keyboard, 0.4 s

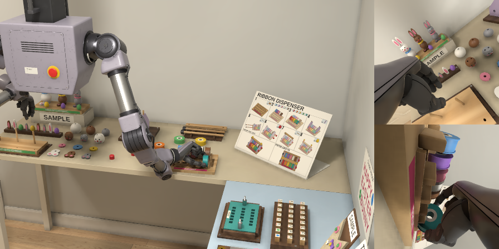R 78 995 1890, 93 35 -8, 20 -32 93, 31, tips 15 15 124, 23 77 125, 5 45 63, -12 43 56, -28 41 51. L -758 874 2105, 0 100 0, -21 0 -98, 20, tips 15 -30 125, 22 -65 126, 5 -64 125, -11 -40 67, -27 -37 59. Base. Camera 1849, 0 40 92, 100 0 0

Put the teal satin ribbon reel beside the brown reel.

R> thumb -5 -28 6 index 3 28 7
